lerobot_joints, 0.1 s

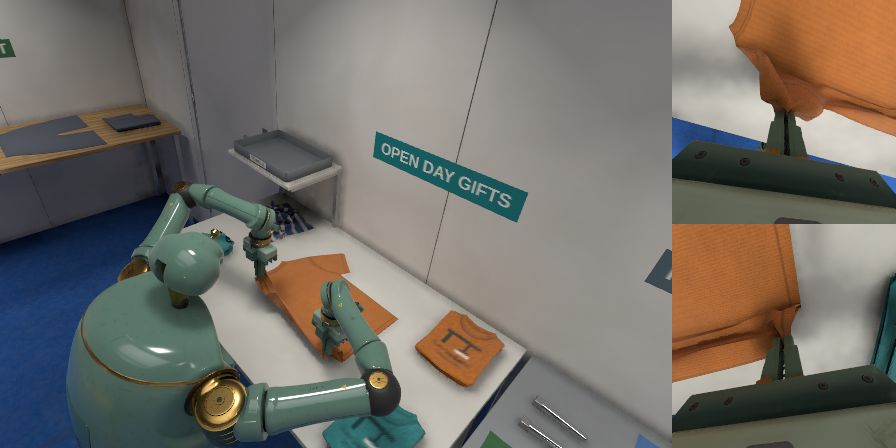R joints 116 39 -93 112 -114 111 34, 482 -150 56, -10 -1 -100, 4 -100 0, 4. L joints -43 137 79 117 152 -110 -63, 454 168 142, -8 0 -100, 16 -99 -1, 3. Torso joints 154. Base. Camera -9 -687 997, 56 61 -56, 76 -65 5
{"right_j1.pos": 116.3, "right_j2.pos": 39.2, "right_j3.pos": -93.3, "right_j4.pos": 112.4, "right_j5.pos": -114.5, "right_j6.pos": 111.2, "right_j7.pos": 34.5, "right_grip.pos": 4, "left_j1.pos": -43.3, "left_j2.pos": 137.1, "left_j3.pos": 79.5, "left_j4.pos": 116.7, "left_j5.pos": 152.2, "left_j6.pos": -110.1, "left_j7.pos": -63.3, "left_grip.pos": 3, "t1.pos": 154.3, "forward.pos": 0.0, "left.pos": 0.0, "turn_left.pos": 0.0}

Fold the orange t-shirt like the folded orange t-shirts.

{"right_j1.pos": 116.5, "right_j2.pos": 37.7, "right_j3.pos": -94.1, "right_j4.pos": 107.7, "right_j5.pos": -112.9, "right_j6.pos": 112.5, "right_j7.pos": 30.8, "right_grip.pos": 1, "left_j1.pos": -43.9, "left_j2.pos": 138.2, "left_j3.pos": 79.3, "left_j4.pos": 112.7, "left_j5.pos": 151.6, "left_j6.pos": -111.2, "left_j7.pos": -66.7, "left_grip.pos": 1, "t1.pos": 154.4, "forward.pos": 0.0, "left.pos": 0.0, "turn_left.pos": 0.0}
